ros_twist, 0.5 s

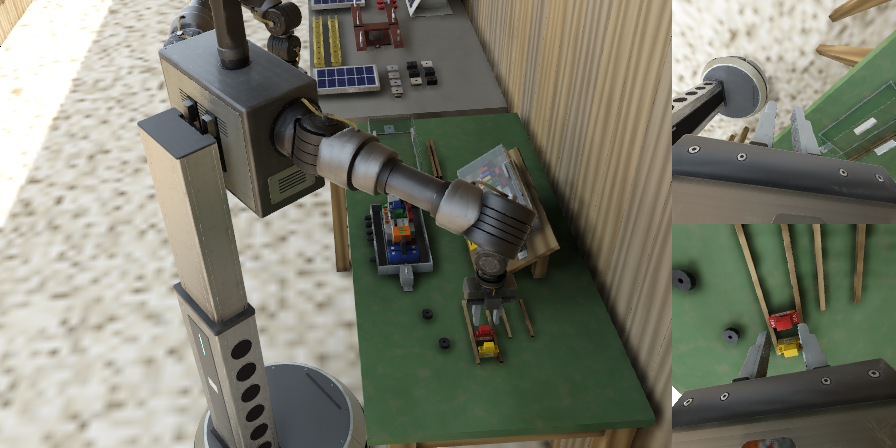R 325 -508 76, 1 0 -100, 81 -59 0, 36. L 395 349 229, 0 0 -100, 99 -13 0, 20. Base. Camera -591 -1209 1329, 45 62 -65, 78 -62 -5

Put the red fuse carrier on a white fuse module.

right_twist: {linear: {x: 0.002, y: 0.004, z: -0.075}, angular: {x: 0.00, y: 0.00, z: 0.00}}
right_gripper: {position: 0.000}
left_twist: {linear: {x: 0.000, y: 0.000, z: 0.000}, angular: {x: 0.00, y: 0.00, z: 0.00}}
left_gripper: {position: 0.020}
cmd_vel: {linear: {x: 0.000, y: 0.000}, angular: {z: 0.000}}
